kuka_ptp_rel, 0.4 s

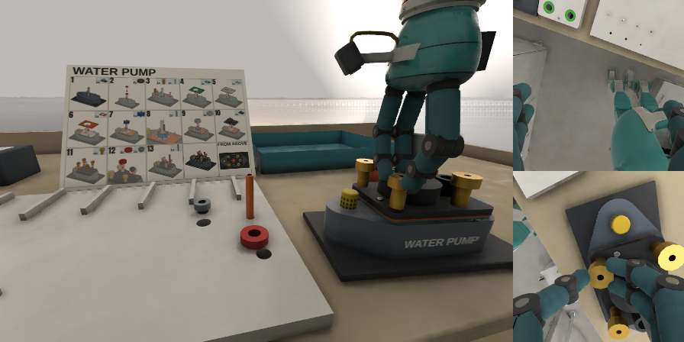R joints 59 91 -37 136 100 -92 98, 311 -295 112, -1 -1 -100, 80 -60 0, 15, tips 0 -17 145, 12 15 146, -12 16 146. L joints 138 85 -83 101 -51 114 -37, 344 275 398, 0 0 -100, 0 -100 0, 126, tips 0 75 145, 12 -74 147, -12 -74 147. Torso joints 474. Base. Head -29 18. Camera 190 -45 189, 83 -45 -31, -48 -88 0

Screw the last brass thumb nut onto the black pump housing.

R: PTP_REL {A1 -0.56, A2 -0.06, A3 0.77, A4 0.02, A5 0.15, A6 -0.36, A7 -12.92}
R: GRIP(18.7)
R: SET_thumb({thumb_x 0.0, thumb_y -11.3, thumb_z 4.1})
R: SET_index({index_x 0.0, index_y 9.5, index_z 3.1})
R: SET_middle({middle_x 0.0, middle_y 10.5, middle_z 3.4})
